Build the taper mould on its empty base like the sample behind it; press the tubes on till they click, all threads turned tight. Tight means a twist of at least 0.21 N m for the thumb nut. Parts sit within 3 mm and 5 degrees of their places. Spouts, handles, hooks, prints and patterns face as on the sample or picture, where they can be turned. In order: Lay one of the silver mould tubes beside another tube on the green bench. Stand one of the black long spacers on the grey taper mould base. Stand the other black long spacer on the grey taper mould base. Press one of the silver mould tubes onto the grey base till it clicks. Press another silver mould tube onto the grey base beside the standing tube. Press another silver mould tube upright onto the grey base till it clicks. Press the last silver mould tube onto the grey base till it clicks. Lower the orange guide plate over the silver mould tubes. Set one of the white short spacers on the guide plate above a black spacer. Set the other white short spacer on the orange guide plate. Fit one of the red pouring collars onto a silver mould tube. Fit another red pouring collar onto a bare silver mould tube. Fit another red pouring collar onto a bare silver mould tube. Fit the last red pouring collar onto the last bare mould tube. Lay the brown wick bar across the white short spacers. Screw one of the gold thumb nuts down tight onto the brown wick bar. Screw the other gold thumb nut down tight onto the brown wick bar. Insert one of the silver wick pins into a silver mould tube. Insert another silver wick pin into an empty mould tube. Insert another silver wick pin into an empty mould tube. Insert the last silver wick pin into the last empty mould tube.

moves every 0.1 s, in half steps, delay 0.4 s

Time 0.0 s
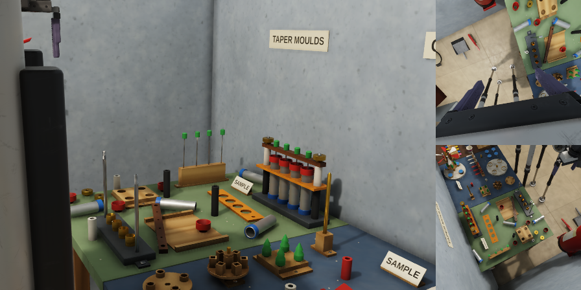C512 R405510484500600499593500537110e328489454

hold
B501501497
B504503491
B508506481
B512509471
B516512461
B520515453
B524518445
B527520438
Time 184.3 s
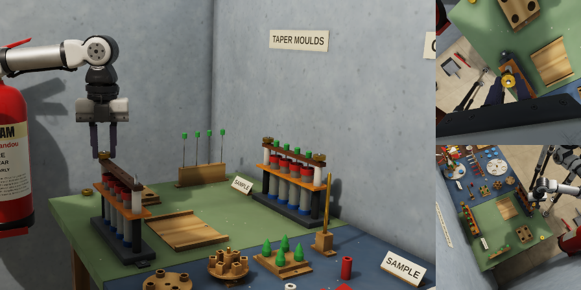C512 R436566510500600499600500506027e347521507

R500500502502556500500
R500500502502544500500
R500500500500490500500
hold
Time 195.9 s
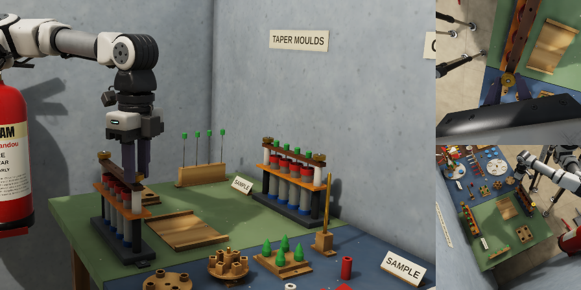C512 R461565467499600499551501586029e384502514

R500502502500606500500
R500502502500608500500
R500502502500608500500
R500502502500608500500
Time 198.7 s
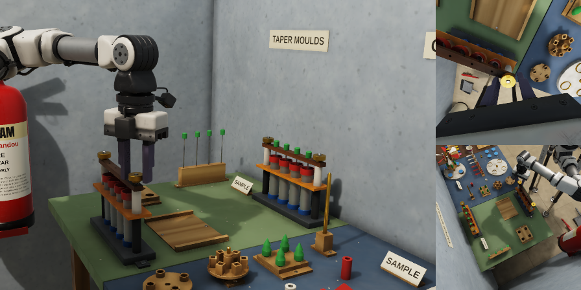C512 R461566467499600499597501477038e384505515

R500500500500382500500e500496498
R500500500500382500500e500508504
R500500500500382498500e498500500
R500500500500382498500e500502500
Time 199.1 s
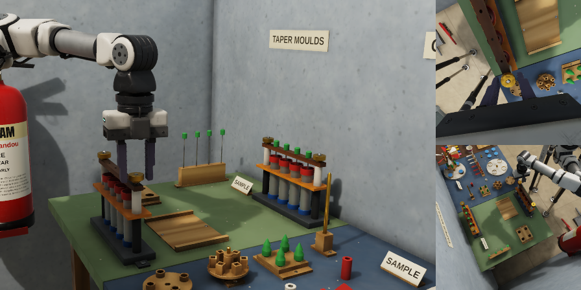C512 R460565467499600499582501557038e383501514

R500500500500382500500e500498500
R500500500500382500500e502504502
R500500500500382500500e500498500
R500500500500382500500e500504502
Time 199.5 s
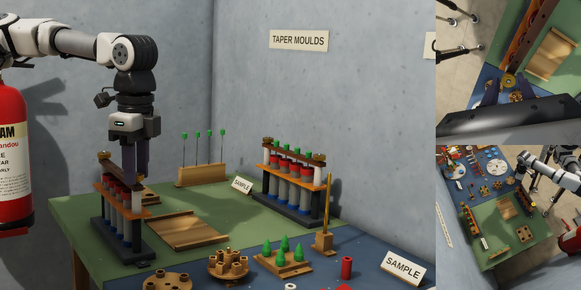C512 R460565467500600500514500599038e383501514

R500500500500382500500e500498500
R502500500500382500500e500502502
R500500500500382500500e498498500
R500500500500382500500e500504502
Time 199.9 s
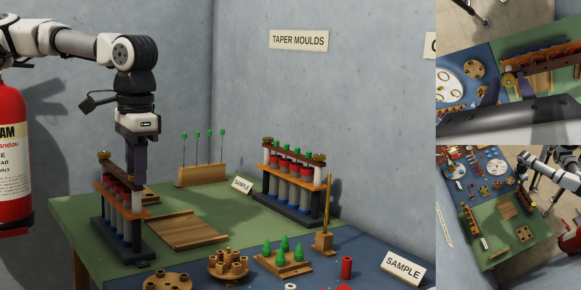C512 R460565467499600500437500577038e384501514

R500500500500382500500e500500500
R500500500500382500500
R500500500500388500480e494462485
R500500500502424500500
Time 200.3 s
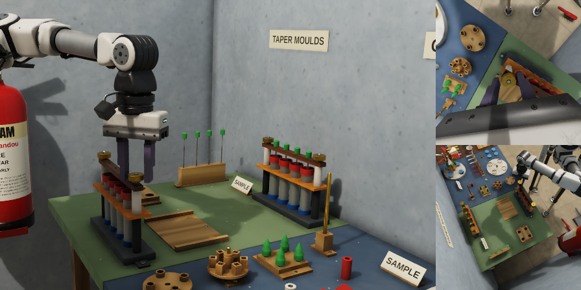C512 R460565467499600499400499506038e384501514

R500500498500464500500
R500500500500490500500
hold
hold
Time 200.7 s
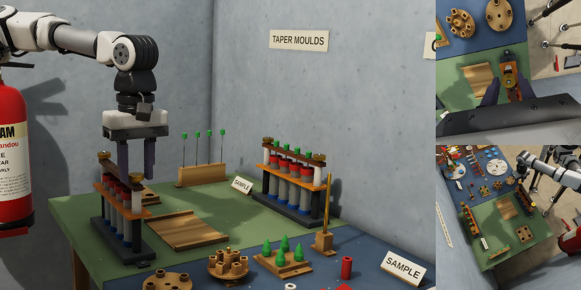C512 R461565467499600500421499438038e383496512

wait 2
R500500500500544500500
R500500500500590500500
R500500502500616500500e507556521
R500500502500618500500
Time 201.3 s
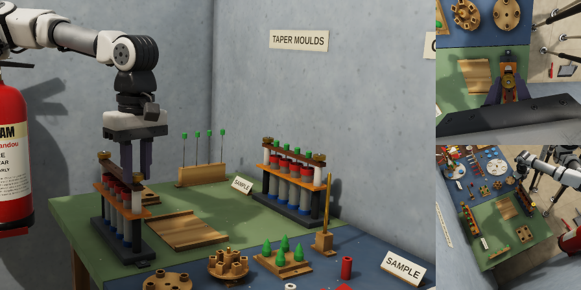C512 R461565467499600499424499435027e383496511

R500500502500618500500
R502500502500616500500
R502500502500616500500e510552513
R502500502500618500500
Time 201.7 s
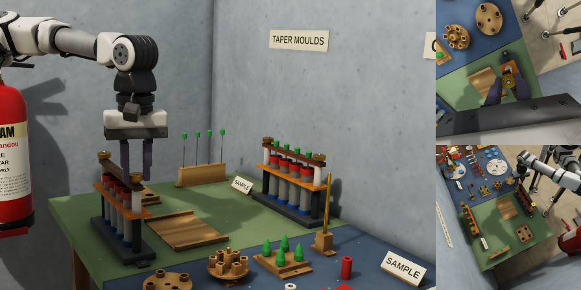C512 R460565467499600499401499490027e384505515

R502500502500618500500
R502500502500618500500
R502500502500618500500e506520503
R502500500500618500500e500506502
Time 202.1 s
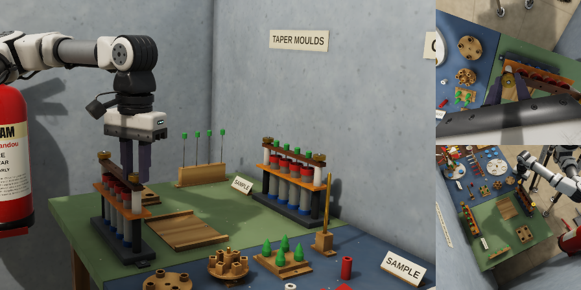C512 R460565467499600500424500566027e386515518

R502500500500616500500e498502502
R502500500500616500500e496492500
R502500500500618500500
R502500500500618500500e500498500
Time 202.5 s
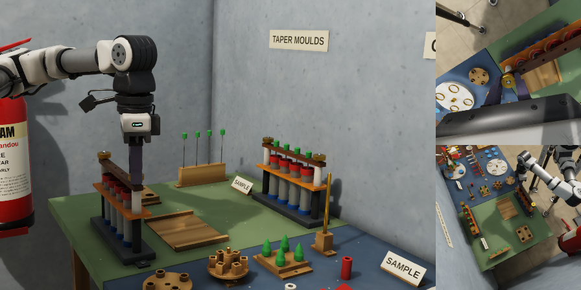C512 R460566467499600499497501600027e387519518

R502500500500618500500e502496498
R502500498500618500500
R502500498500618500500e500496500
R500500498500618500500
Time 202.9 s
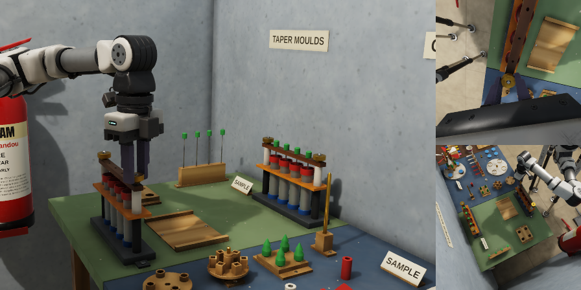C512 R460566467500600499571501570027e387520518

R500500498500618500500e502502500
R500500498500618500500e500492498
R500500498500618500500
R500500498500618500500e498488498
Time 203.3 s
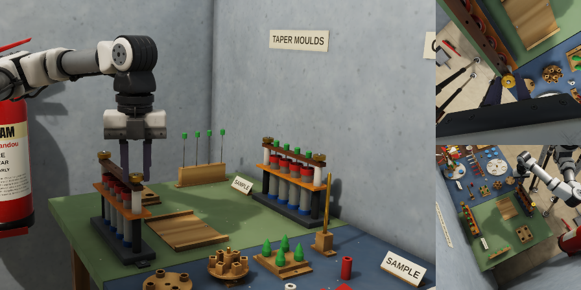C512 R460566467500600499600500496027e387520518

R500500500500618500500
R498500500500618500500e504512500
R498500500502618500500
R498500500502610500511
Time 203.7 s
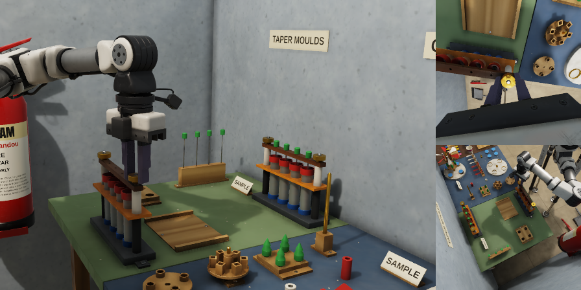C512 R461566467500600499565500424027e387520518

R498500500500576500500
R498500502500530500500
R500500502500466500500
R500500500500414500500
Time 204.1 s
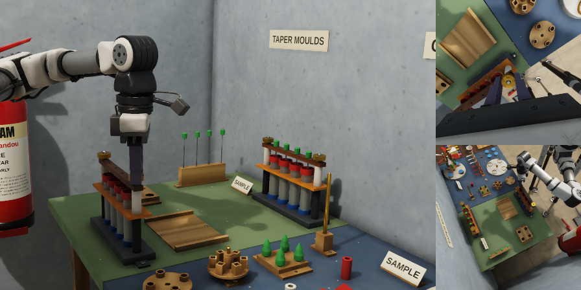C512 R461566467500600499488499401027e389524519

R500500500500386502500
R500500498500382502500
R500500500500382500500
R500500500500382500500
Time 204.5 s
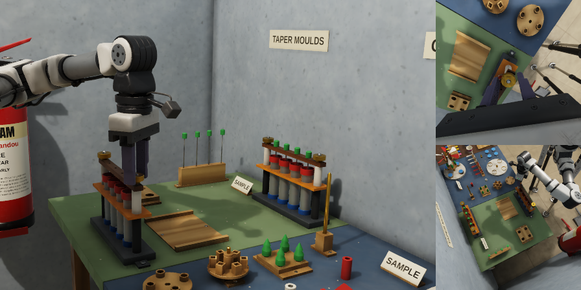C512 R461566467500600499482499402038e388523519

R500500500500382500500
R500500500500382500500
R500498500500382498500
R500500498500382498500
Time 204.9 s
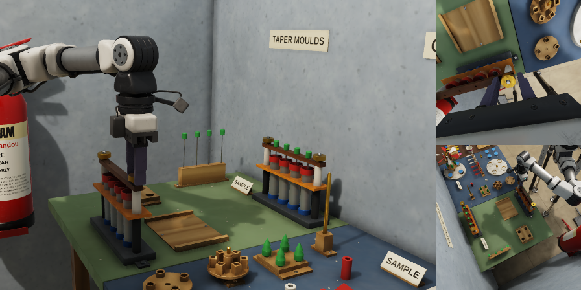C512 R460566467499600499560500420038e386514517

R500500498500382500500
R500500500500382500500e499482494
R500500500500382500500e496490498
R500500500498382498500e498508502
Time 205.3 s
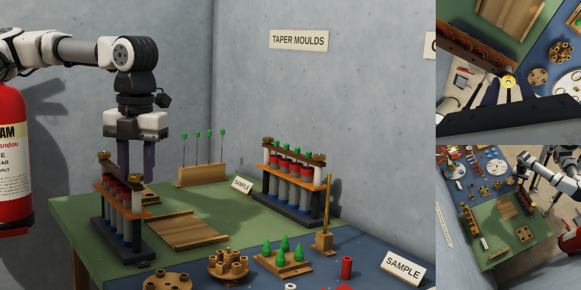C512 R460566467500600499600500490038e384505515

R500500500500382500500e498496500
R500500500500382500500e500500500
R502500500500382500500e500494498
R500500500500382498500e500502500
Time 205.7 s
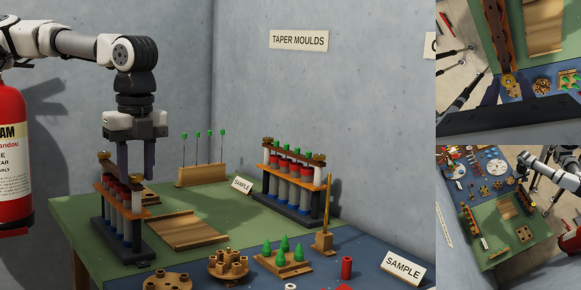C512 R460566467499600499574501567038e383502514

R500500500500382500500e500498500
R500500500500382500500e500504502
R500500500500382500500e500500500
R500500500500382500500e500504502
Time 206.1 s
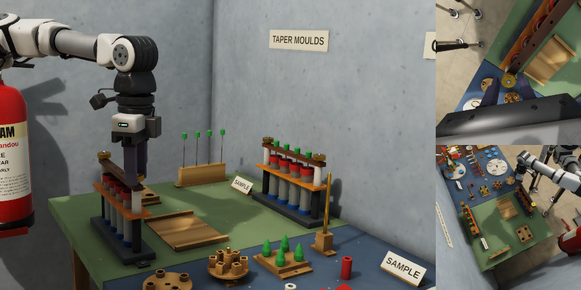C512 R461566467499600499501501600038e383501514

R500500500500382500500e500498500
R500500500500382500500e500504502
R500500500500382500500e500500500
R500500500500382500500
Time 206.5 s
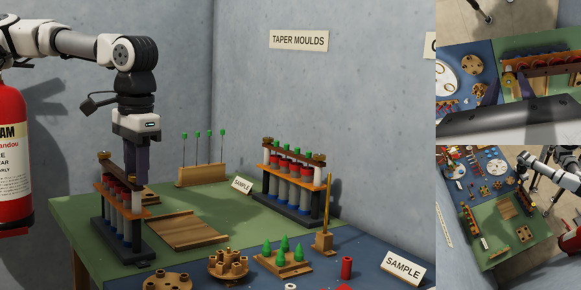C512 R461566467499600499427500569038e384501514

R500500500500382500500e496458483
R500500500502388500480e500466486
R500500500500424500500
R500500500500462500500
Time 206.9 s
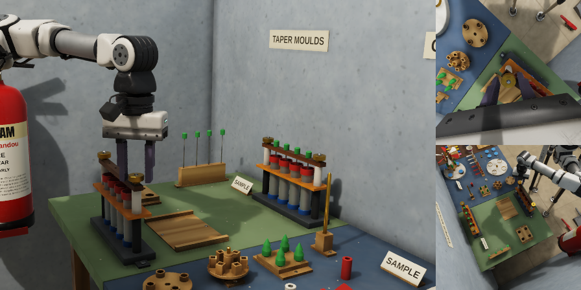C512 R461566467499600499400499493038e383500513

hold
hold
hold
hold
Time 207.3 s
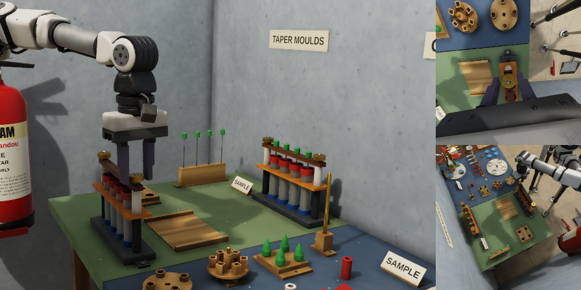C512 R461566467499600499425499434036e383495511

hold
R500500500500546500500e502528512
R500500500500592500500
R500500500500616500500
R500500500500618500500e508552519
R500500500500618500500
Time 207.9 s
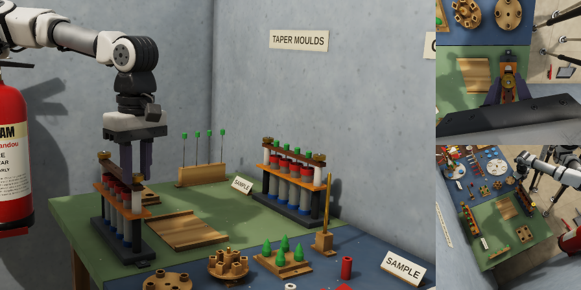C512 R460566467499600499425499434029e383497512

R502500502500618500500
R502500502500618500500e511548511
R502500502500618500500
R502500502500618500500
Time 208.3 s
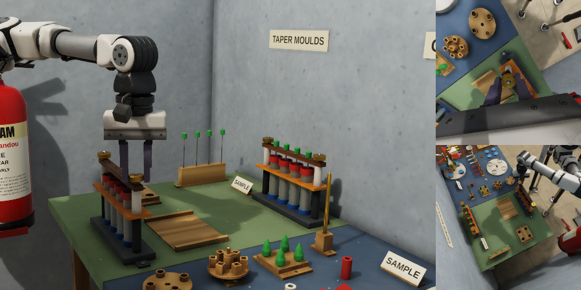C512 R460566467499600500400499508029e385507516

R502500502500618500500e511544507
R502500500500618500500e508522503
R502500500500618500500e502504500
R502500500500618500500
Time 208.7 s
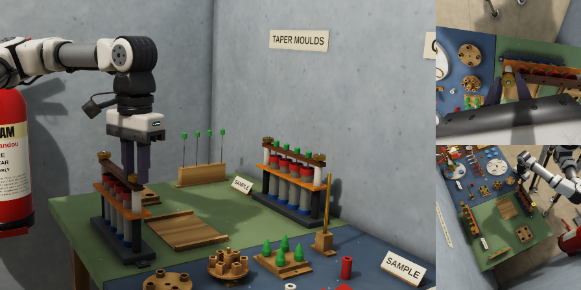C512 R460566467499600499438500579029e386516518

R502500500500618500500e500498500
R502500500500618500500e500496500
R502500500500618500500e502500500
R502500500500618500500e502496498
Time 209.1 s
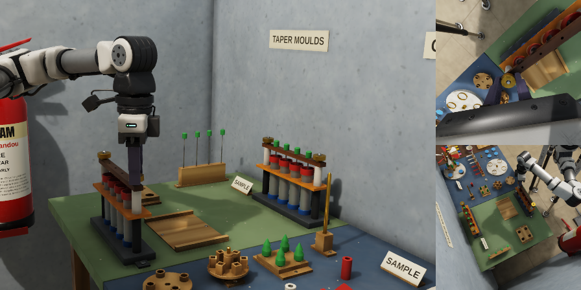C512 R460566467499600499516501599029e387520518

R502500500500618500500
R502500498500618500500e500488498
R500500500500618500500e498496500
R500500498500618500500e502502500
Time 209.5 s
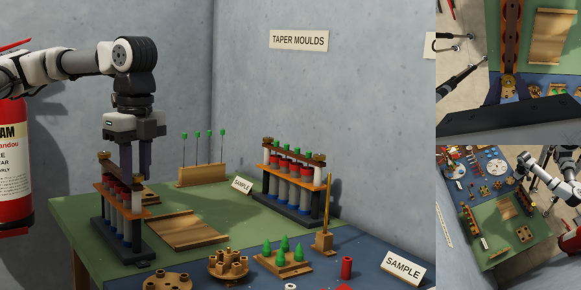C512 R460566467499600499583501555029e387520518

R500500500500620500500e500494498
R500500500500620500500
R500500500500618500500e498496500
R500500500500618500500e498496500
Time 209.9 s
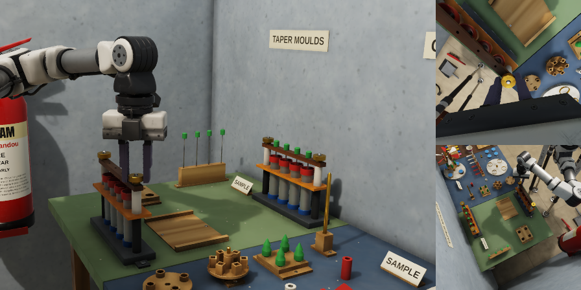C512 R460566467499600499597500476029e387520518

R500500500500618500500
R500500500500618500500
R500500500500612500510
R500500500500576500509
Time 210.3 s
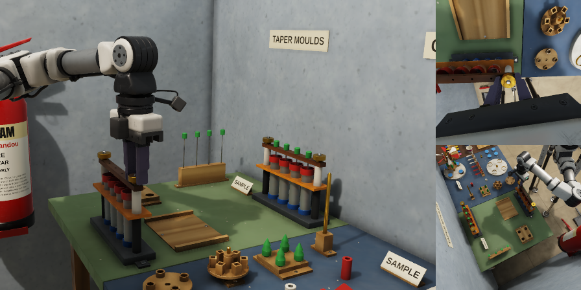C512 R461566467499600499548499412029e387519518

R500500502500528500500
R500498502500464500500
R500500500500414500500
R500500498500388500500
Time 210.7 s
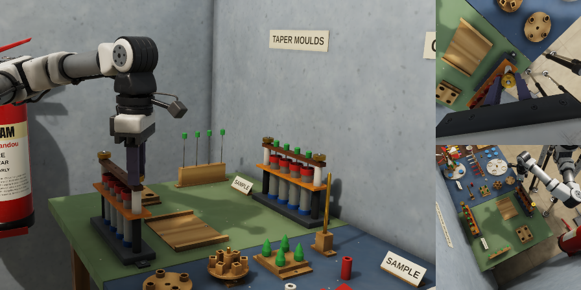C512 R461566467499600499471499404029e389525519

R500500498500384500500
R500500500500382500500
R500500500500382500500
R500500500500382500500
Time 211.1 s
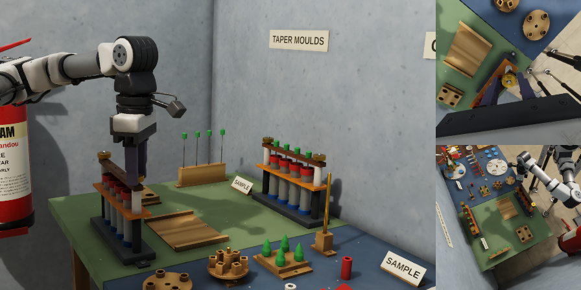C512 R461566467499600499503499400038e388521519

R500500500500382500500
R500500500500382498500
R500500498500382498500
R500500498498382500500
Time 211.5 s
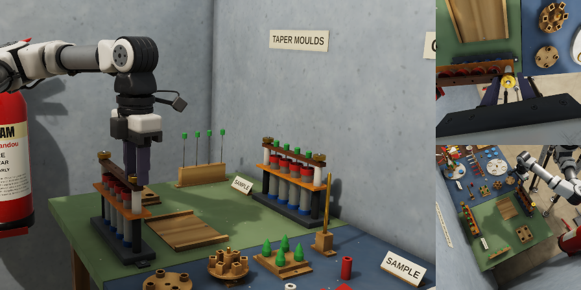C512 R461566467499600499575500434038e386512517

R500498500498382500500e493478493
R500500502500382500500e495486495
R500500500500382500500e500506502
R500500500500382500500e500496498
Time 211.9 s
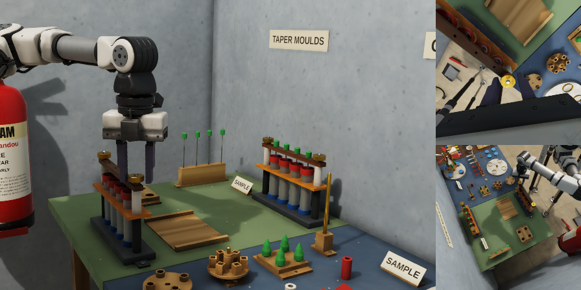C512 R461566467499600500599501511038e384503514

R500500500500382498500e500500500
R500500500500382500500e500494498
R500500500500382500500e500504502
R500500500500382500500e498498500
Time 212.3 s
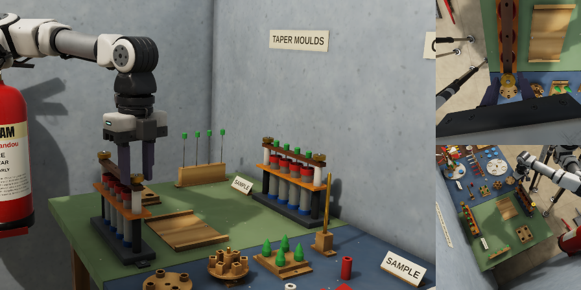C512 R461566467499600499559501581038e384502514

R500500500500382500500e500504502
R500500500500382500500e500500500
R500500500500382500500e500504502
R500500500500382500500e500498500
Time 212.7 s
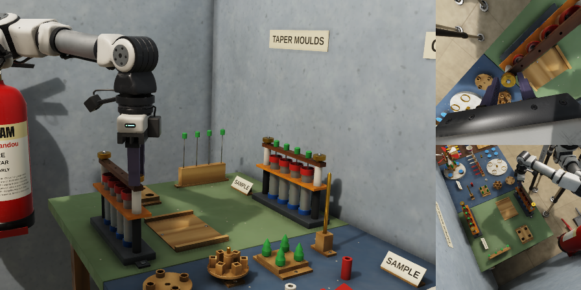C512 R461566467499600499481501598038e384501514

R500500500500382500500e502504502
R500500500500382500500e500500500
R500500500500382500500
R500500500500382500500e496458483
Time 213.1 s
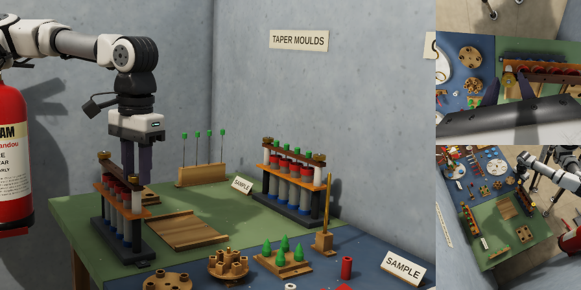C512 R461566467499600499415500552038e384502514

R500500500502388500480
R500500498500424500500e501480490
R500500500500464500500e500506502
R500500500500490500500
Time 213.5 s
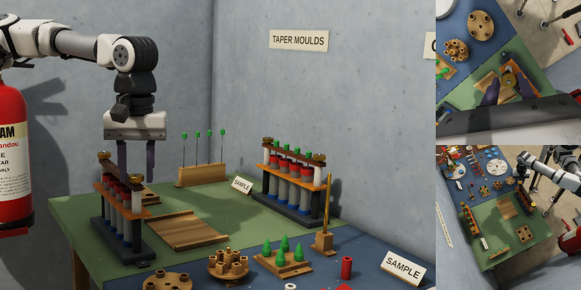C512 R461566467499600499404499472038e383498512

hold
R500500500500500500500
hold
hold
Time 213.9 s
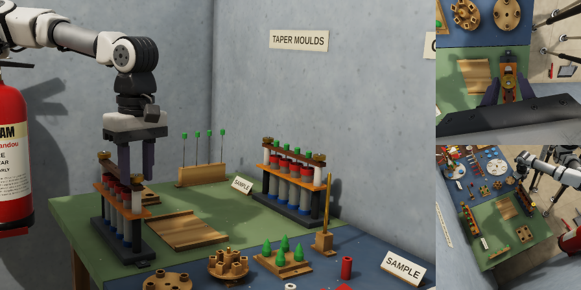C512 R461566467499600499426499433032e383496512

hold
R500500500500546500500
R500500500500592500500
R500500500500616500500e507556521
R500500500500618500500
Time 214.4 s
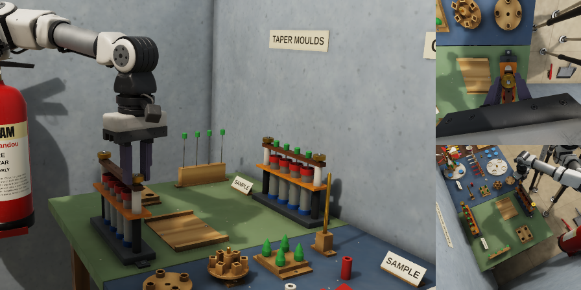C512 R460566467499600499426499433028e383496512

R500500500500618500500
R502500502500618500500
R502500502500618500500e508550513
R502500502500618500500
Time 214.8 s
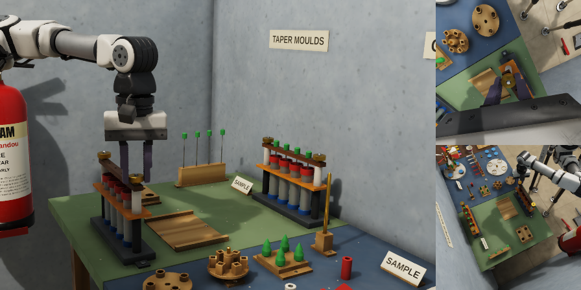C512 R460566467499600500400499497028e384505515

R502500502500618500500
R502500502500618500500e511544507
R502500500500618500500e503520504
R502500500500618500500e502502500
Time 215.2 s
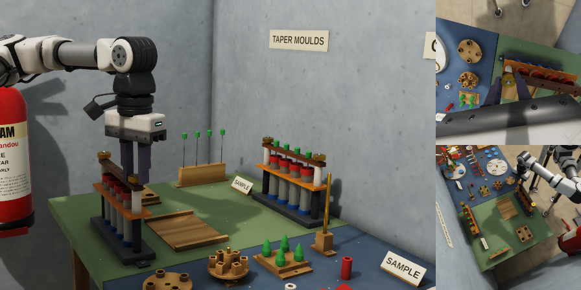C512 R460566467500600499431500572028e386515517

R502500500500618500500
R502500500500618500500e500498500
R502500500500618500500e500498500
R502500500500618500500e502502500
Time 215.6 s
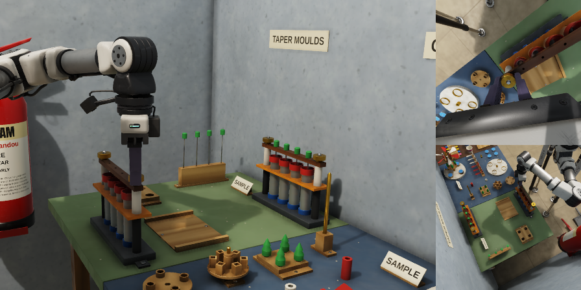C512 R460566467499600499506501600028e387519518

R502500500500618500500e502496498
R502500500500618500500
R502500498500618500500e500496500
R500500498500618500500e498494500
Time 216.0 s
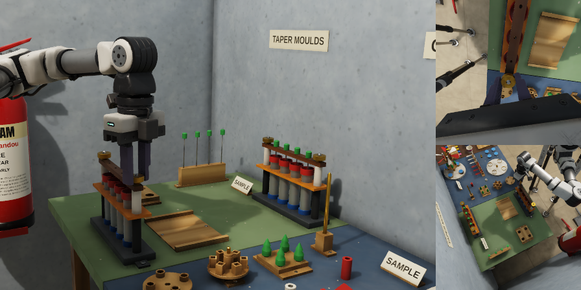C512 R460566467499600499577501563028e387520518

R500500498500618500500
R500500500500620500500e498498500
R500500500500620500500e500494498
R500500500500618500500e502498498
